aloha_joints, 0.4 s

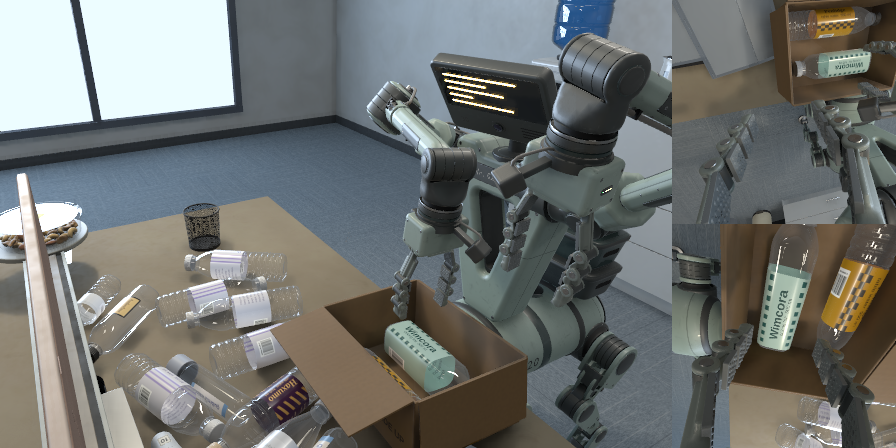R joints 122 -21 -105 54 -53 95 -18, 487 210 905, 0 -13 -99, 100 -4 1, 69. L joints 150 51 -132 65 -52 115 -165, 499 424 1070, -8 -16 -98, 9 -98 16, 62. Torso joints 225. Camera 979 773 1388, -46 -78 -43, -86 50 0
[2.610, 0.895, -2.298, 1.139, -0.909, 2.009, -2.878, 0.54, 2.126, -0.361, -1.839, 0.942, -0.925, 1.651, -0.312, 0.59, 0.225]

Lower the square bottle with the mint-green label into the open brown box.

[2.610, 0.895, -2.298, 1.137, -0.910, 2.010, -2.880, 0.54, 2.226, -0.308, -1.794, 0.905, -0.877, 1.767, -0.362, 0.59, 0.224]
